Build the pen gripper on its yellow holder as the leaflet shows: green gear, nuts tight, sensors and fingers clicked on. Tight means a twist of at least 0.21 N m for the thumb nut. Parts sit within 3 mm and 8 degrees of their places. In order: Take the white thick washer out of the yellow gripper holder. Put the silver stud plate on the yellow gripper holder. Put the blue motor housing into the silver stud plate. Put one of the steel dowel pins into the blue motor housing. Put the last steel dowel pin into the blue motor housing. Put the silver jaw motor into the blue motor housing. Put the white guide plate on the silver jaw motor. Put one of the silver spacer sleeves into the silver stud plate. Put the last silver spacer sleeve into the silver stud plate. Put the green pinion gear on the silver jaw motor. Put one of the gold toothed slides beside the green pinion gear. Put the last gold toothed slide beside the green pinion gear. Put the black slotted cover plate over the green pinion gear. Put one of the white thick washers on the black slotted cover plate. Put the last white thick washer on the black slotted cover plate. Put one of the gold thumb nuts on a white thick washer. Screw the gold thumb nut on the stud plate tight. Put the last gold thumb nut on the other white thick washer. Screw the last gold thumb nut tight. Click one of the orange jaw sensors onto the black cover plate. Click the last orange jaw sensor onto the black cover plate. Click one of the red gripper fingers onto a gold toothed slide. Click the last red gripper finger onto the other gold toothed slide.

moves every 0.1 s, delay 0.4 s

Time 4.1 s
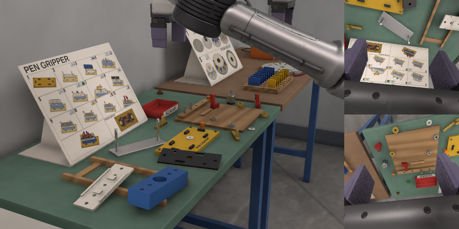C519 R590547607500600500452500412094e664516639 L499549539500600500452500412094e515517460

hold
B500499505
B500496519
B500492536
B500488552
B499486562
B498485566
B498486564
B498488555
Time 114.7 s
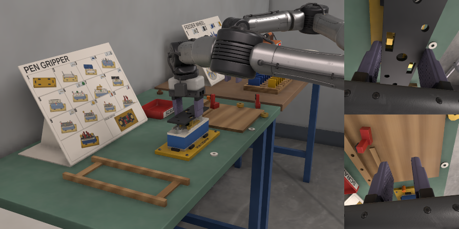C519 R556597628500600500587500451030e632547659 L513604560509600496587490452056e535545486

hold
L500502500
L500504500
L500506500e500501502
L500507501e501500502
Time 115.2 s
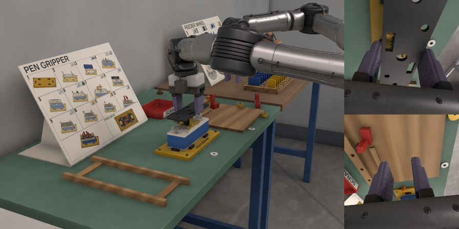C519 R556597628500600500587500451030e632547659 L513603560509600495587490452056e535544486

L499507500
L500507500
L500504500
hold
hold
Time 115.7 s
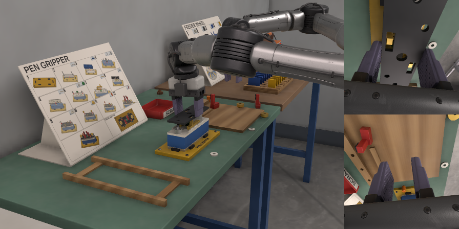C519 R556597628500600500587500451030e632547659 L513606560509600495587490452056e535545486

L500504500
L500507500
L500508500
L500506500
hold
hold
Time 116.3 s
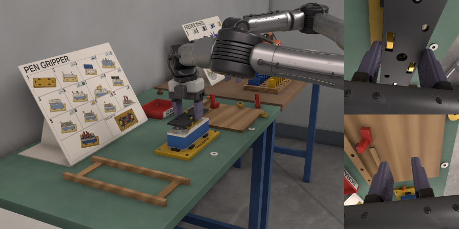C519 R556597628500600500587500451030e632547659 L513608560509600495587490452056e535547486

hold
L500501500500500501510
L500501500500500501506
L500501500500500500500
hold
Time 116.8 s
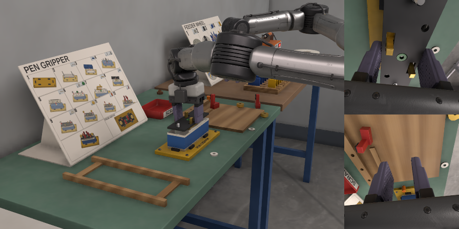C519 R556597628500600500587500451030e632547659 L513610560509600496587490452056e535548486

hold
hold
L500494500
L500485500
L501477498500502500500
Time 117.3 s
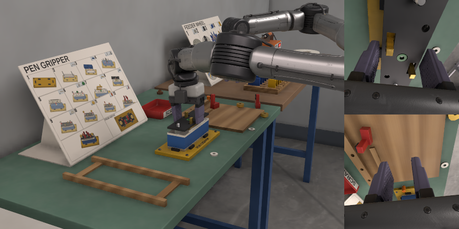C519 R556597628500600500587500451030e632547659 L513610560508600496587491452062e535548486

L503473496501505500500
L508479489502513501500
L515491481503522501500e493487473
L522500474503531502472e492489466
L527503469503538502500e492492462
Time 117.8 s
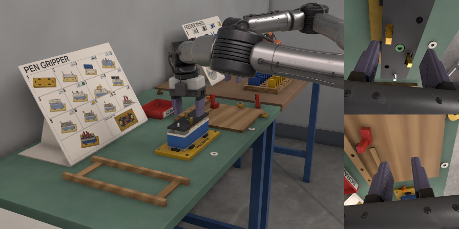C519 R556597628500600500587500451030e632547659 L514602559508600496586491449062e535543484

L528507468503539502500e493496462
L526516470502537502500
L519529477501528502500
L511542488501516501500
L505545496
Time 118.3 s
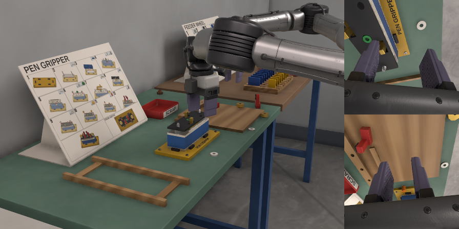C519 R556597628500600500587500451030e632547659 L524601548503600498552497414062e532538471

L501536499500501500500
L500522500
L499510500
L500502500
hold
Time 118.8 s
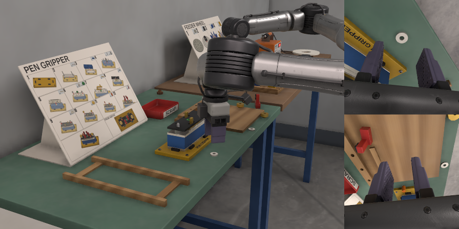C519 R556597628500600500587500451030e632547659 L531618540500600500520500402047e529546462

hold
hold
L500509500e500502501
L500516500e500506503
L500517500
L500512500
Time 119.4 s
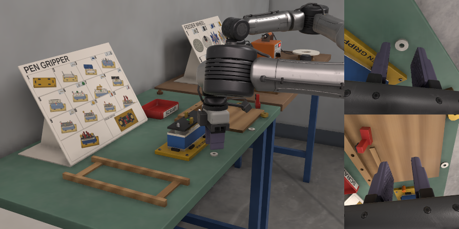C519 R556597628500600500587500451030e632547659 L531622540500600500520500402034e529550462

L500507500
hold
hold
L500500500500500500483
hold
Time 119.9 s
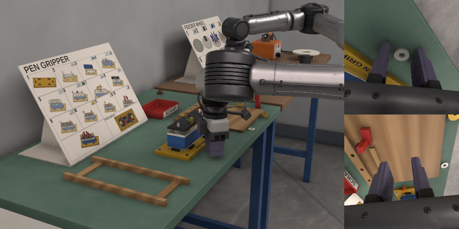C519 R556597628500600500587500451030e632547659 L531628540500600500520500402034e529553463

hold
hold
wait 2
L500498500
L500491500
L500483500500500500495
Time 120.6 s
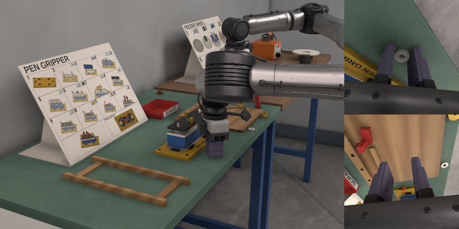C519 R556597628500600500587500451030e632547659 L531629540500600500520500402021e529553464

L499477500
L500475500
L500474500500501500500
L499473500e502481497
L496473500500502500500
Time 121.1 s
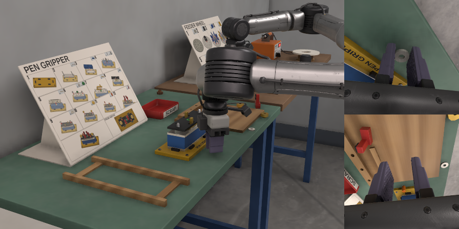C519 R556597628500600500587500451030e632547659 L531624540500600500520500402021e529551463

L493474501500503500500
L486477502500506500500
L478480504500510500500
L470487506500515500500
L465493507500517500500
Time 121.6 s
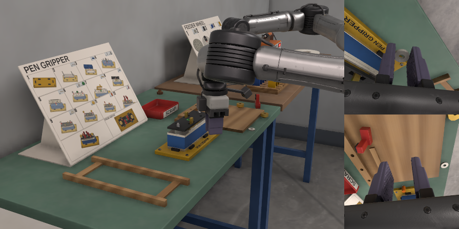C519 R556597628500600500587500451030e632548659 L530610540500600500518500402021e529543461

L463498507500518500500
L465498506500517500500e501504512
L472499505500514501500
L480499503500510501500
L490500502
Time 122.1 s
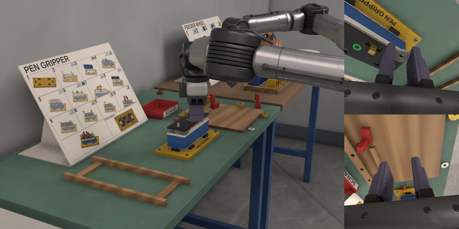C519 R556597628500600500587500451030e632547659 L516602542501600500495500400021e530542463

hold
hold
hold
L500506500
L501510500
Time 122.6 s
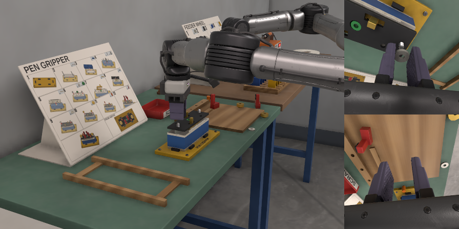C519 R556597628500600500587500451030e632547659 L505602544500600500477500403021e530544468

L501511500
L500508500
L500507500
L500506500
L500507500
L500507500
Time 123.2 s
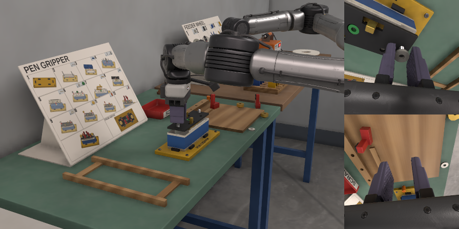C519 R556597628500600500587500451030e632547659 L505605544500600500477500403021e530546468

L500505500
hold
hold
L500501500500500500510
L500501500500500500507
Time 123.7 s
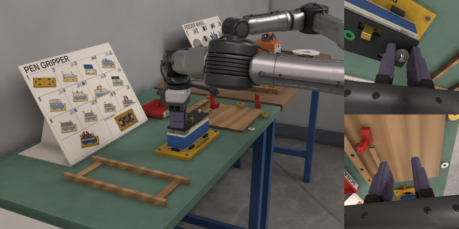C519 R556597628500600500587500451030e632547659 L505609544500600500477500403021e530548468

hold
hold
R501501498500502500504 L500495500
R502503495500506500500 L500486499
R503506490500511500500 L495480491
R505510484500517500500 L487482476
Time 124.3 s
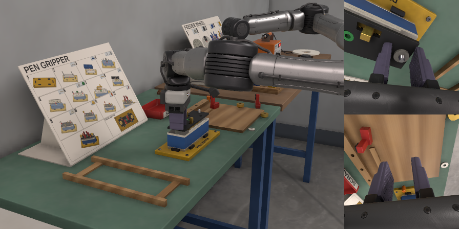C519 R556597628500600500587500451030e632547659 L505609544500600500477500403028e530548468

R507514478500524500500 L479488461e497491469
R509517472500531500500 L475493452e498493462
R510519468500535500500 L474495450500500500503e499497461
R511521466499538500500 L474495450e501499461
R511521465499539500500 L473495450e502500464
